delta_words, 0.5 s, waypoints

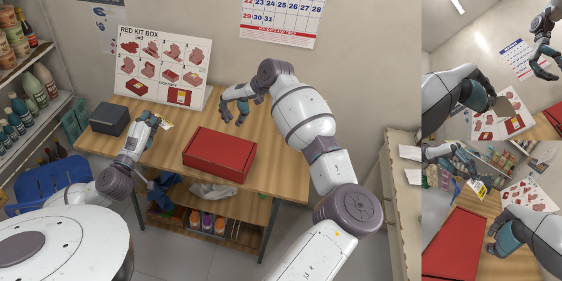R 92 750 822, 0 100 -2, -84 1 54, 19, tips 21 38 153, 30 77 155, 6 77 154. L -175 729 774, 28 35 89, -11 94 -33, 0, tips 22 -54 151, 30 -67 153, 5 -65 153. Base. Camera 1720, 1 72 69, 100 -2 0

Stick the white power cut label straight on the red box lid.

R right 0 tipaway 0 open 1t500500500 L right 196 down 10 near 45 cw 2t501493498i500507497m500500500 B500500500
